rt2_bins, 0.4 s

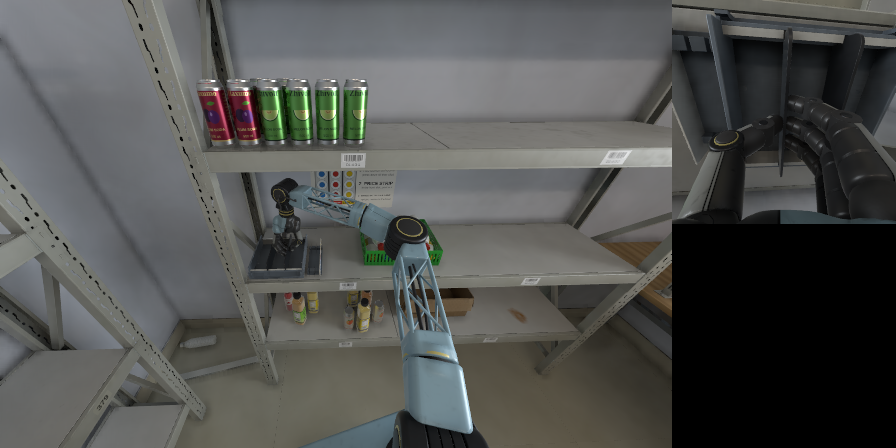R 839 175 995, 3 8 -100, 23 97 8, 0, tips 0 -12 174, 30 10 177, 0 10 177, -30 10 177. Base. Head -15 34. Camera 24 179 1652, 80 -22 -56, -27 -96 0

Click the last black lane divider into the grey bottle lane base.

0 128 128 140 128 128 128 255 128 128 128 128 128 128 128 128 128 128 128 128 128 128 128 128 128
